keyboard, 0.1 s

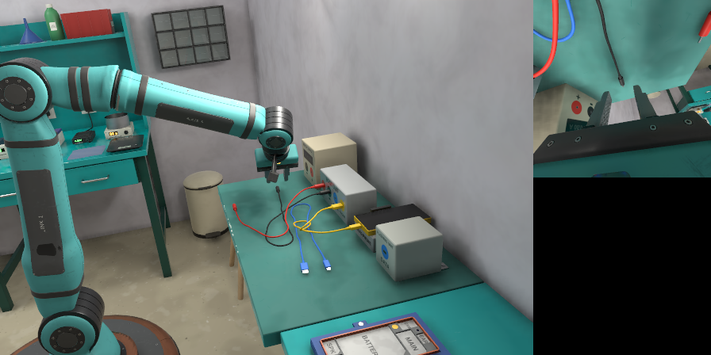R -19 470 1135, -5 82 58, -100 0 -8, 40. Camera 529, -4 38 92, 99 10 0

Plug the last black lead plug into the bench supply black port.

> f8 w5 x10
